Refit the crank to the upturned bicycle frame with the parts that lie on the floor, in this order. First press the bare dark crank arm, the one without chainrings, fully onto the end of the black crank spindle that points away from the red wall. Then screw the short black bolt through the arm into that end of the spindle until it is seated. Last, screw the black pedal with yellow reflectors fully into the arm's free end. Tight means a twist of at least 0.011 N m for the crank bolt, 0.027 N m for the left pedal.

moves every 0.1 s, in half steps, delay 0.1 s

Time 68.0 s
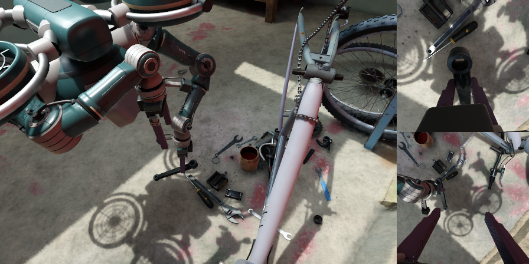C547 R461631363501600501496501400080e417584330 L462717394492599486510487401027e490625443

L604448502494508467500
L603444503496508466500
L600440502494508465500
L597436502494508465500
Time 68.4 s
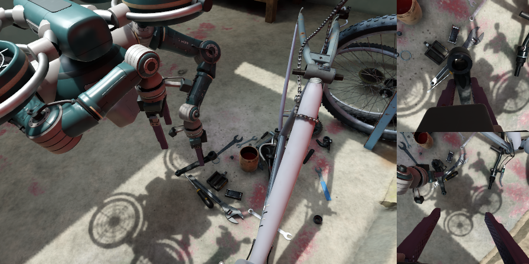C547 R461631363501600501496501400080e417584330 L484705394514597481500481402027e494617450

L596432503494508465500
L593430503494508465500e510460527
L591426504496508463500
L588422503496508463500
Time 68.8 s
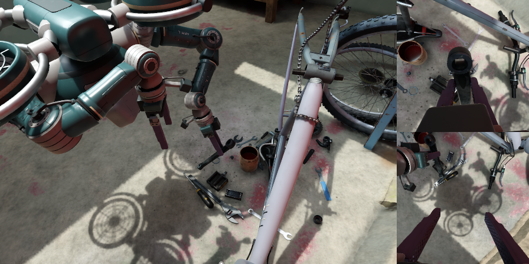C547 R461631363501600501496501400080e417584330 L503691395537589475489478403027e496609456

L587418505496508463500
L582418505498506462500
L577414504498506462500
L575410505498504462500
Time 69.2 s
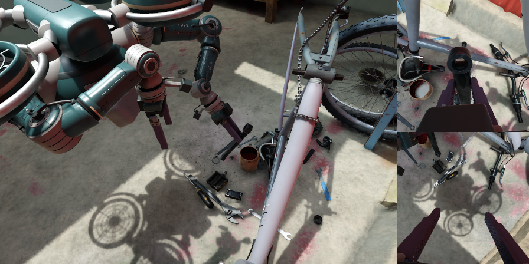C547 R461631363501600501496501400080e417584331 L521674396558576471478481404027e495603463

L572408505498504462500
L569406507499504461500
L563404506501504463500
L555410508501504467500
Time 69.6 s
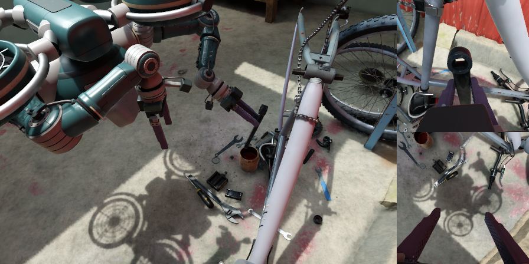C547 R461631363501600501496501400080e417584331 L536655397576557468470487405027e493598468

L545422505501502470500
L532444504499502478500
L518466502500502486500
L508482501
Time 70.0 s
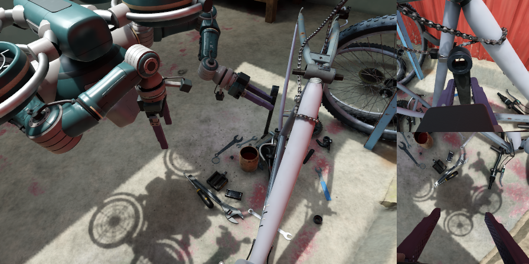C547 R461631363501600501496501400080e417584331 L544641398584543467467493406027e492596471

hold
hold
L502490499499502498500
L504480499499506496500
